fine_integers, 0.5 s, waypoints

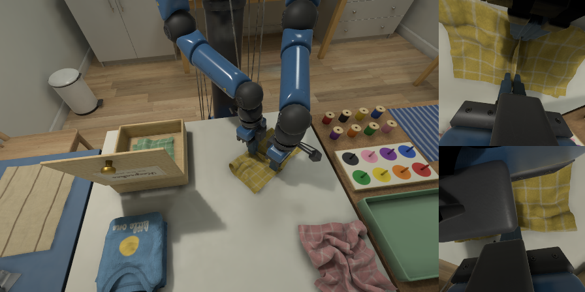R 431 22 16, 14 11 -98, 63 -78 0, 2. L 504 82 14, -1 -2 -100, -63 78 -1, 9. Base. Camera 824 -124 609, -58 4 -81, 12 99 -4
43148,2176,1572,-28979,-10226,-2590,213,50403,8207,1404,10404,-29467,175,871,0,0,0

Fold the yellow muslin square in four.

43130,2179,1354,-28975,-10222,-2527,236,50201,8409,1838,10380,-29413,204,1962,0,-22,-2
